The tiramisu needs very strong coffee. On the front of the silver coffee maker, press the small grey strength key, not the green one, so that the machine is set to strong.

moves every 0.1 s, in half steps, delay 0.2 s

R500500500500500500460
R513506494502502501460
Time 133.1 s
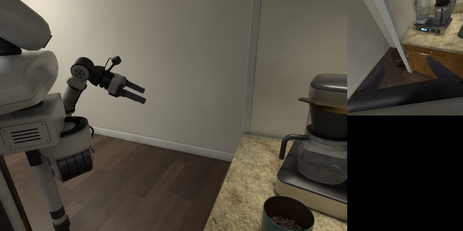C522 R470561457585550514515504401110e369605463

R534514488501506503460
R561526480500512507460
R581536471501516510460
R593540467502516511460
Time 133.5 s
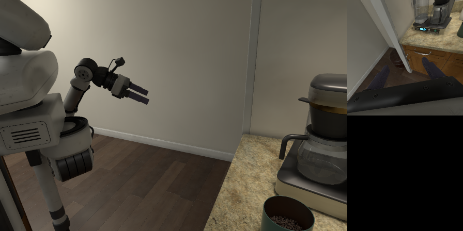C522 R474562456585551512512504401080e370604464

R597540467503518509460
R597538467502518508460
R596538469502518508470
R598536470502518508500
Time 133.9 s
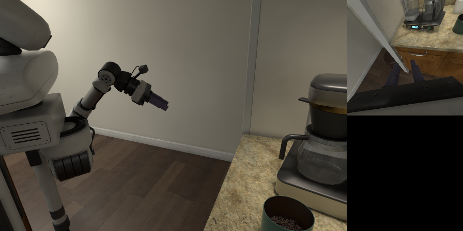C522 R493571450582558503499506400023e383599472

R598536470502518508500
R598538470502518508500
R598538470500518507500
R598538470500520507500
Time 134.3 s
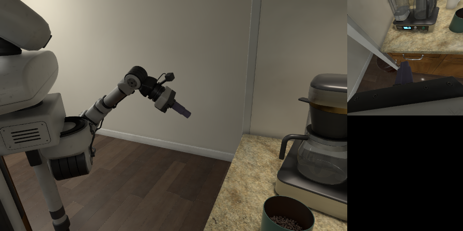C522 R514578443577563493486507401000e401595479

R596538469500520507500
R596538469501518506500
R597538467501518506500
R597540467500520507500
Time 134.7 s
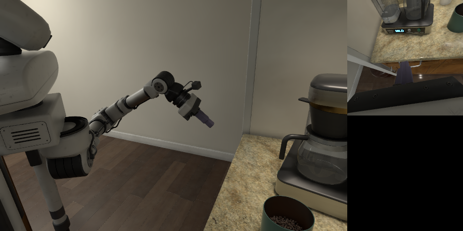C522 R534586437572567482472505404000e420593482

R595542466500520507500
R592544464500520504500
R590544463500520504500
R590548460500520504500
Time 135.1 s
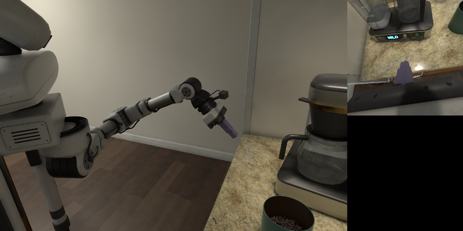C522 R554595430565571473458504409000e440593480

R586550458500518504500
R576550459500518504500
R564546463498516503500
R549538468499512502500
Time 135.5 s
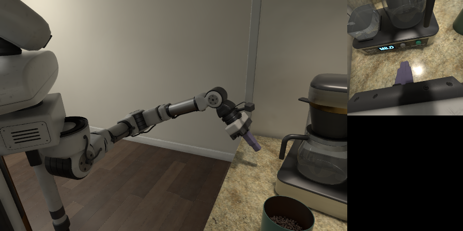C522 R572604422558573464446502416000e458595474

R535528475499508502500
R519516486499506502500
R508508495
hold
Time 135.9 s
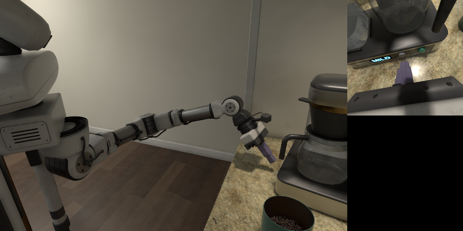C522 R581611416554574459439500421000e469597468

hold
hold
R503502499
R506504499
R509506497
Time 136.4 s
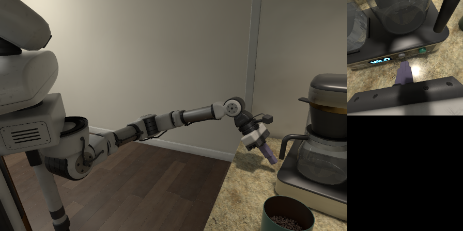C522 R582612416553574458438500421000e470598468

R509506497
R509506497
R509506497
R510504495
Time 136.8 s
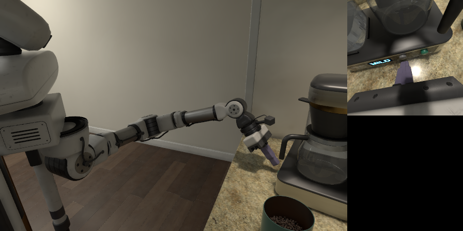C522 R583613415553574458438499421000e471598467

R510502495
R508502495
R506500494
R506500494
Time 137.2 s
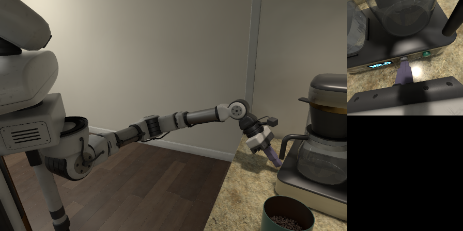C522 R586614415553574458438499421000e473598466

R508500495
R500500500
hold
hold
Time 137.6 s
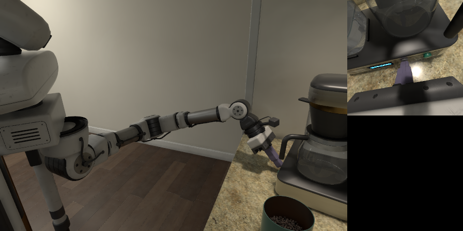C522 R586614414553574458439500421000e473598465

hold
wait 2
R487500509
R472496522500500500540
R455488537500500500540
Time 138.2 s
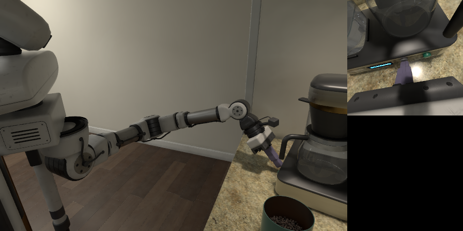C522 R586614414553574458438500421000e473598465

R444476547500500500540
R437464550500500500540
R438454548500500500540
R447450542500500500540
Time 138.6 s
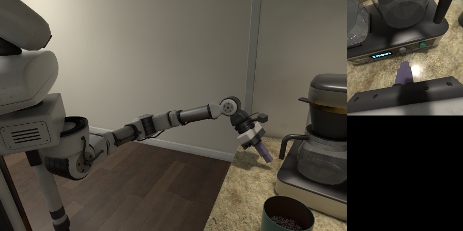C522 R578612421553574458439500421000e465598470

R457452534500500500540
R468460524500500500540
R478470519499500502540
R489484510499500502540
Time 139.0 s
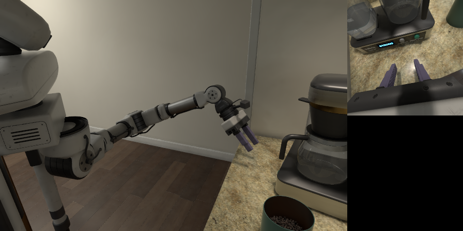C522 R566602429554573459439500421054e455595475

R497494505500500500528
R500500500
hold
hold
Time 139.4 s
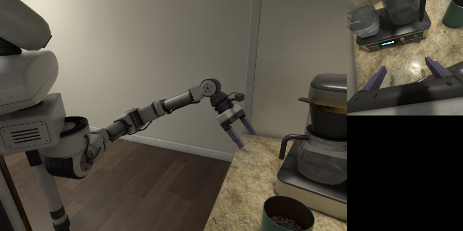C522 R563598432554573458439500421110e453594476

hold
hold
hold
hold
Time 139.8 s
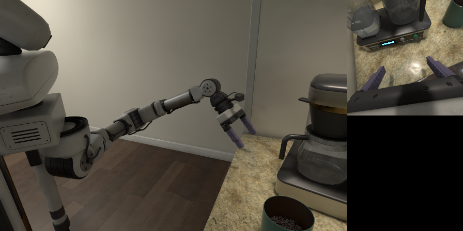C522 R563598432554573458439500421110e453593476

hold
hold
hold
hold
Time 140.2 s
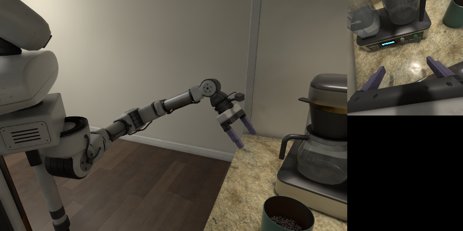C522 R563598432554573458439500421110e453594476

hold
hold
hold
hold
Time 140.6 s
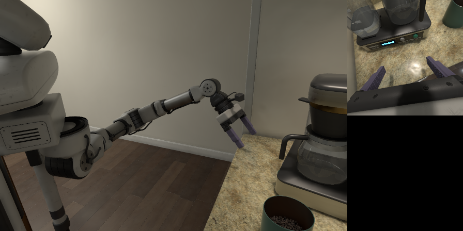C522 R563598432554573458439500421110e453594476

done
